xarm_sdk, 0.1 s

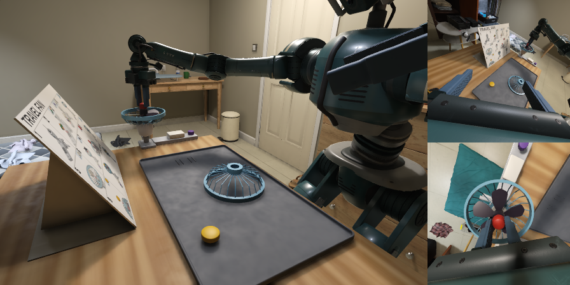R 573 -463 173, 0 0 -100, -66 75 0, 26. L 412 286 348, 51 -74 -44, -79 -60 9, 110. Base. Camera 632 473 362, -33 -87 -36, -94 35 2
right.set_servo_cartesian([572.7, -462.8, 173.0, 180.0, -0.1, -138.7])
right.set_gripper_position(201)
left.set_servo_cartesian([412.0, 285.5, 347.7, 168.6, -63.5, -42.6])
left.set_gripper_position(850)
base.move(0.0, 0.0, 0.0)

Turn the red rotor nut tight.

right.set_servo_cartesian([572.9, -462.8, 174.2, 180.0, -0.1, -164.7])
right.set_gripper_position(164)
left.set_servo_cartesian([412.0, 285.4, 347.8, 168.6, -63.5, -42.6])
base.move(-0.1, 0.0, 0.0)
